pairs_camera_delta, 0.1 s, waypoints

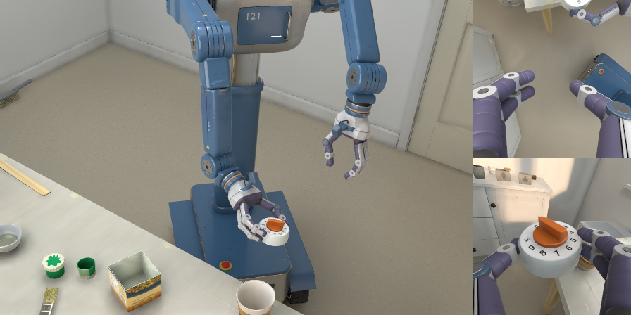R 86 178 1456, 58 69 -43, -72 19 -67, 70, tips 0 -46 145, 12 40 146, -12 41 146. L 258 22 1457, -17 87 46, -70 -44 57, 45, tips 0 32 145, 12 -31 147, -12 -31 147. Camera 1179, 4 -80 -60

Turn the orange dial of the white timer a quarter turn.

R: position x=+23 y=-2 z=+9 rotation rx=+0.3 ry=-5.2 rz=-2.6 grip=-14 thumb thumb_x=+0 thumb_y=+29 thumb_z=-5 index index_x=+0 index_y=-22 index_z=-4 middle middle_x=+0 middle_y=-25 middle_z=-4 | L: position x=-6 y=+5 z=-1 rotation rx=-1.2 ry=+1.8 rz=+1.8 grip=+1 thumb thumb_x=+0 thumb_y=+0 thumb_z=+0 index index_x=+0 index_y=+0 index_z=+0 middle middle_x=+0 middle_y=+0 middle_z=+0
